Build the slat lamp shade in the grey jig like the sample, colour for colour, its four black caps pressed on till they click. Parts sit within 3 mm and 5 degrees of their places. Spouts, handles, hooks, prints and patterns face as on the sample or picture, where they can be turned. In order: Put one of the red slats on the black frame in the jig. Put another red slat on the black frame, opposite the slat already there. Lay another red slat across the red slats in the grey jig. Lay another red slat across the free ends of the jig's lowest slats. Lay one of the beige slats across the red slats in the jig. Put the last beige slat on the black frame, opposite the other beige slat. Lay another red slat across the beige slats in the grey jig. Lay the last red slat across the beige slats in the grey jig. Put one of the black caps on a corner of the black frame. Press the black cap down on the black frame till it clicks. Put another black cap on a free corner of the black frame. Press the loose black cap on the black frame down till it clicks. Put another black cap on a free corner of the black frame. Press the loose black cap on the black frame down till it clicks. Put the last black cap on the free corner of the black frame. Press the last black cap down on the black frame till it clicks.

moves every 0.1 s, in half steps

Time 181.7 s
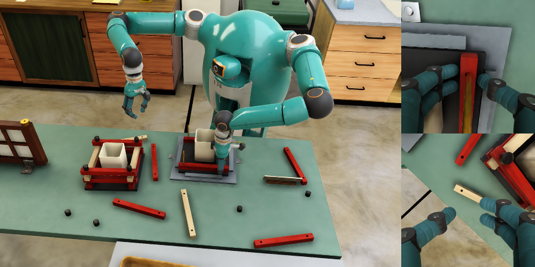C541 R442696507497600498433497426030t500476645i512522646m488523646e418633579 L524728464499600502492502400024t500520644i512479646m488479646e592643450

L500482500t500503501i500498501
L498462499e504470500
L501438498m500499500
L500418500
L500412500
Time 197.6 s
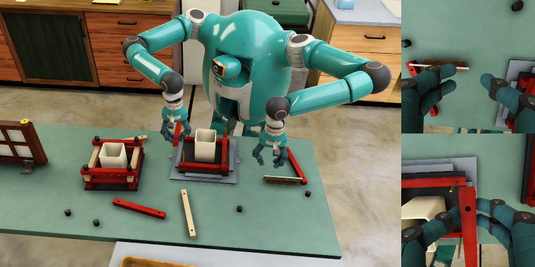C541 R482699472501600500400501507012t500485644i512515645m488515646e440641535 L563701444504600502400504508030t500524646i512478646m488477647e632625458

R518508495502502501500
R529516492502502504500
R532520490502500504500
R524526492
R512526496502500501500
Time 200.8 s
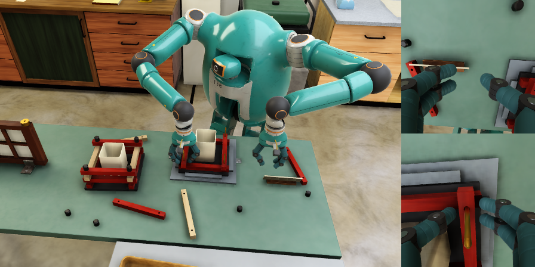C541 R489725469498600502400498509028t500476645i512522646m488522646e448654530 L564701444504600502400504508030t500524646i512478646m488477647e632625458

R500468500t500497501
R500444500t500501500
R500428500t500503500
R500424500500498500500
R496434502500496500500
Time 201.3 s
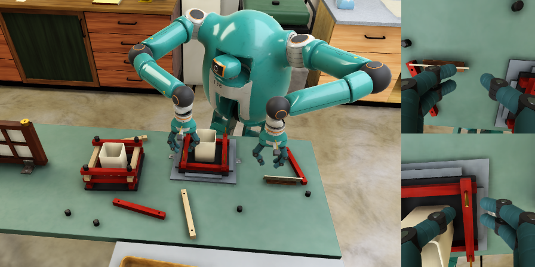C541 R489708469498600501400498508030t500476646i512523647m488523646e446647530 L564700444504600502400504508030t500524646i512478646m488477647e632625458

R492460509500490500500
R483486515500482500500
R473500523501474498500e474492522
R467508526501468498500
R464510531500464500500
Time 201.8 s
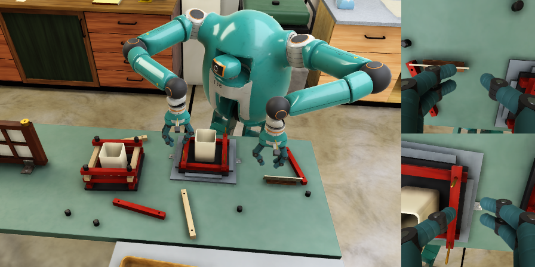C541 R483705475498600501401498485030t500476646i512523647m488523646e441643535 L564701444504600502400504508030t500524646i512478646m488477647e632625458

R462512533500464500500
R461510532500462500500
R461512532501462498500
R462512533501462498500
R462510533500462500500
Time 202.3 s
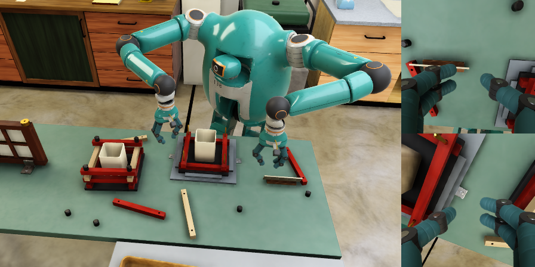C541 R473708483498600500411499455030t500476646i512523647m488523646e432644545 L564701444504600502400504508030t500524646i512478646m488477647e632625458

R461510532500462500500
R461512532500462500500
R461512532501462498500
R462510530501464498500e477492540
R462510533500464500500
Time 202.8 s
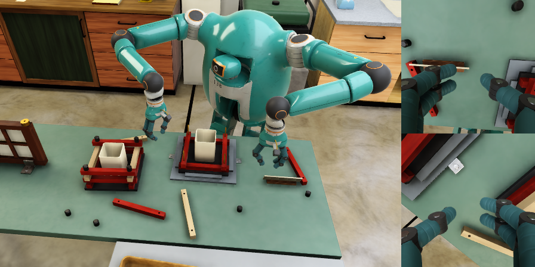C541 R461711493499600500435499424030t500476646i512523647m488523646e425644556 L564701444504600502400504508030t500524646i512478646m488477647e632625458

R462510533500462500500
R461510532500462500500
R462510530501462498500
R462512533501462498500
R462512533500462500500
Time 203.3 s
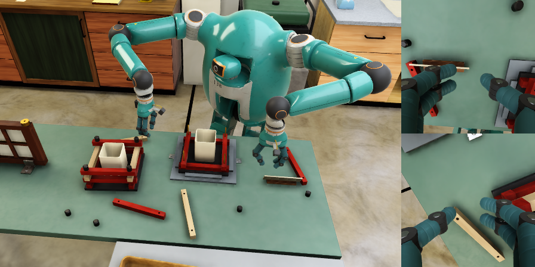C541 R452714501500600500463500407030t500476646i512523647m488523646e420643568 L564701444504600502400504508030t500524646i512478646m488477647e632625458

R464512531500462500500
R465512530500462500500
R466516528500462500500
R468520525501462498500
R472522522501462498500e495496523
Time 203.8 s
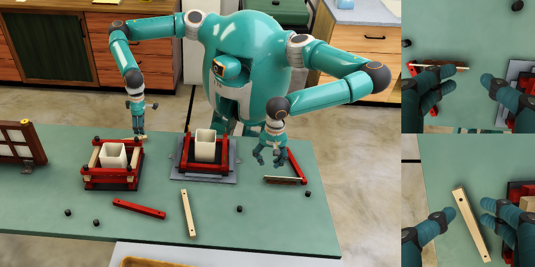C541 R442719509500600500501500400030t500476646i512523647m488523646e418643578 L564701444504600502400504508030t500524646i512478646m488477647e632625458

R478526519500464500500
R485526512500466500500
R491524506500472500500
R495518504500482500500
R499512502500490500500
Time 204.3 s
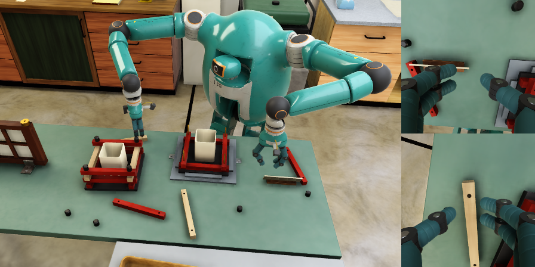C541 R439725512500600500526500404030t500476646i512523647m488523646e417644581 L564701444504600502400504508030t500524646i512478646m488477647e632625458

R500506500
hold
hold
R501510498
R500522496
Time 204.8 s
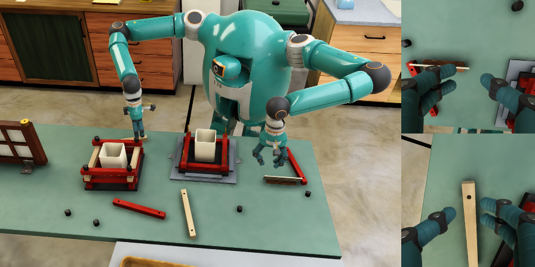C541 R439727512500600500527500404030t500476646i512523647m488523646e417645580 L564701444504600502400504508030t500524646i512478646m488477647e632625458

R500532496
R499536497t500505500i500496500m500497500
R500534500t500511500i500489500m500489500
R500526500t500508498i500494499m500495499
R500514500t500503500i500498500m500498500
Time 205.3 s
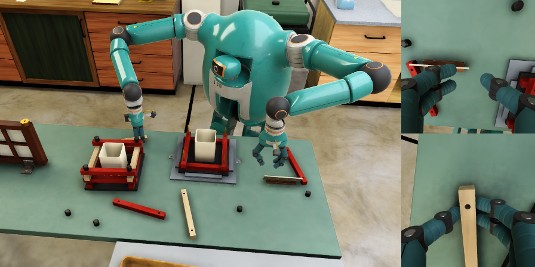C541 R439734511500600500527500404016t500484645i512516646m488517646e418650579 L564700444504600502400504508030t500524646i512478646m488477647e632625458

Rt500504499i500497499m500498499
Rt500514495i500489497m500489497
Rt500524488i500481492m500481493
Rt500527485i500478490m500478491
R500492500t500526486i500479491m500480491
R500480500t500525487i500480492m500481492
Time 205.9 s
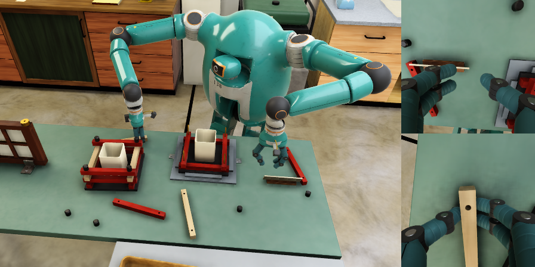C541 R439734511500600500527500404012t500486645i512515646m488515646e418650579 L564701444504600502400504508030t500524646i512478646m488477647e632625458

R500462500t500524487
R500444500t500524488i500481492
R500424500
R502412501502498501500t500523488m500482492e497450508
R503406499
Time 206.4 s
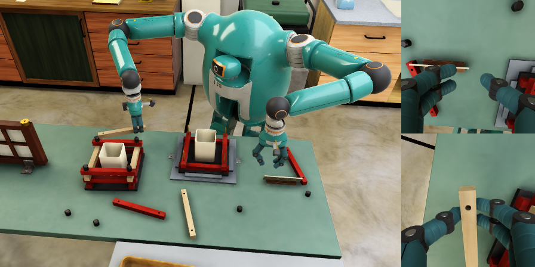C541 R439720511500600500527500404012t500486645i512515646m488515646e417641581 L564700444504600502400504508030t500524646i512478646m488477647e632625458

R502410501
R502422501
R500436500
R501456498
R500474500
